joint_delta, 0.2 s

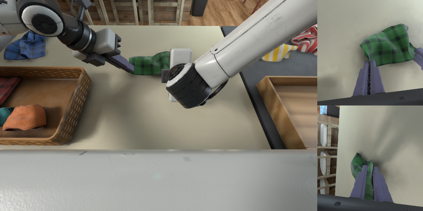R joints 124 7 -128 129 -131 73 45, 479 -53 811, 79 -1 -62, -62 1 -79, 15. L joints 106 52 -107 117 89 -50 61, 491 108 809, 34 -42 -84, -16 -91 39, 3. Torso joints 193. Base. Head 0 60. Camera 137 0 1145, 50 0 -87, 0 -100 0

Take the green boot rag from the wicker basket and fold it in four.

R500500500500500500500494 L500500500500500500500503 B500500500
